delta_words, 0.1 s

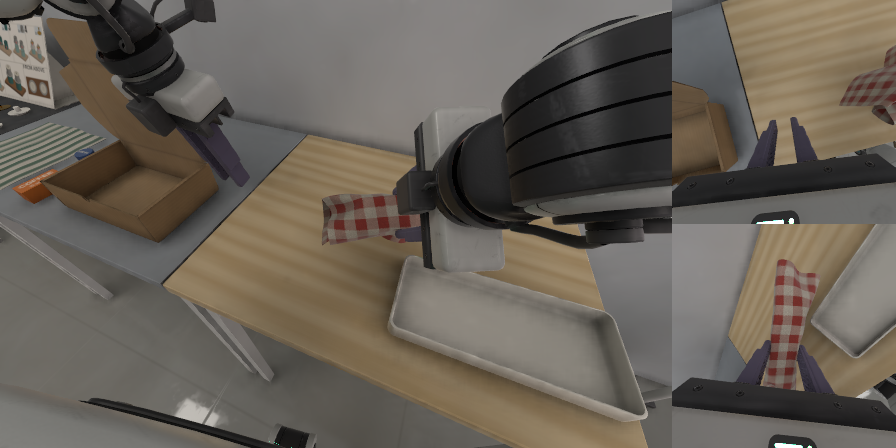R 96 252 257, -4 78 62, 5 63 -78, 48. L -170 254 350, 14 96 25, 87 0 -50, 26. Base. Camera 433, 0 73 68, 100 0 0

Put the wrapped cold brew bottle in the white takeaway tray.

R up 2 near 1 tipaway 0 close 13 L up 1 near 1 tipaway 0 B466502441
